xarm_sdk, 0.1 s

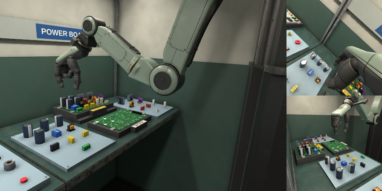R 614 -57 210, 0 0 -100, 100 -10 0, 37, tips 20 16 149, 20 92 150, 7 52 90, -14 48 80. Camera 93 596 370, 27 -93 -24, -96 -29 4
arm.set_servo_cartesian([613.6, -56.6, 210.2, -179.8, 0.2, 84.5])
arm.set_gripper_position(274)
arm.move_thumb(19.7, 15.9, 148.8)
arm.move_index(19.9, 92.1, 150.1)
arm.move_middle(7.5, 52.4, 89.9)
arm.move_ring(-13.7, 48.0, 80.0)

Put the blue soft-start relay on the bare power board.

arm.set_servo_cartesian([620.4, -43.2, 191.1, -180.1, 0.0, 83.1])
arm.set_gripper_position(217)
arm.move_thumb(19.7, 20.3, 148.8)
arm.move_index(19.9, 89.1, 150.1)
arm.move_middle(7.4, 52.5, 89.9)
arm.move_ring(-13.8, 47.9, 80.3)
